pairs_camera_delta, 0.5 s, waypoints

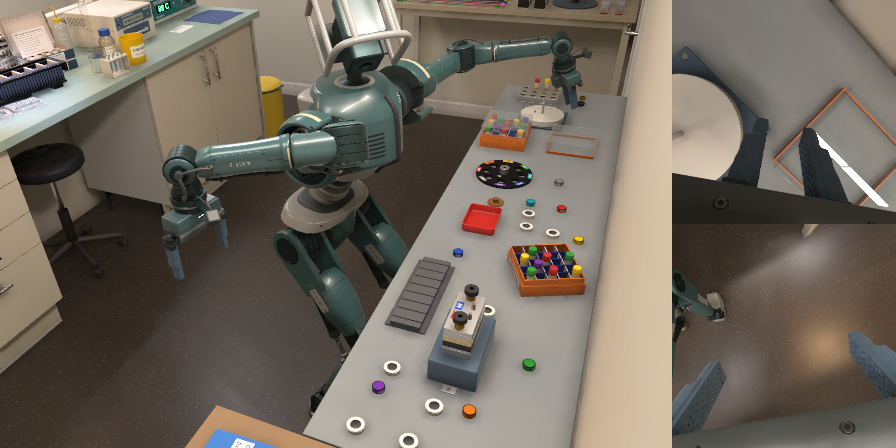R -271 67 1240, 5 83 55, -59 47 -66, 110. L 763 -393 1999, 36 75 55, 15 54 -83, 29. Base. Camera 915, -5 -83 -55

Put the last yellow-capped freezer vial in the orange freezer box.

R: position x=+0 y=-1 z=+0 rotation rx=-0.1 ry=+0.0 rz=+0.0 | L: position x=+0 y=+0 z=+1 rotation rx=-0.1 ry=+0.0 rz=+0.0 | base forward=-1 left=+53 turn_left=+2.7
